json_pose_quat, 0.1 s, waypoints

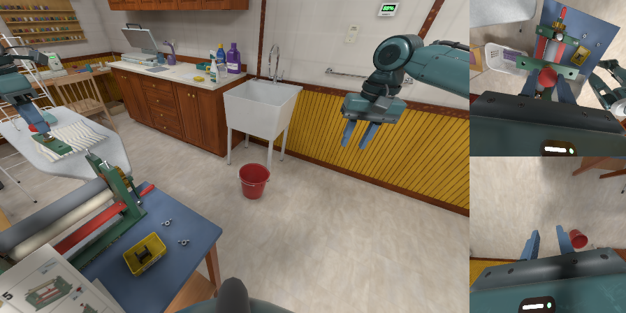R 519 -321 351, -1 1 -100, 27 96 1, 34. L 518 474 407, 1 0 -100, -50 -86 -1, 36. Base. Camera 117 -1 624, 78 -1 -62, -1 -100 0
{"right": {"position": [0.519, -0.321, 0.351], "rotation": [0.004, -0.135, -0.991, -0.004], "gripper": 0.034}, "left": {"position": [0.518, 0.474, 0.407], "rotation": [0.003, -0.965, 0.260, -0.007], "gripper": 0.036}, "base": [0.000, 0.000, 0.000]}

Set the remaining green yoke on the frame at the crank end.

{"right": {"position": [0.517, -0.320, 0.352], "rotation": [0.000, -0.132, -0.991, -0.004]}, "left": {"position": [0.517, 0.476, 0.408], "rotation": [0.005, -0.966, 0.257, -0.007], "gripper": 0.001}, "base": [0.010, -0.010, -0.060]}
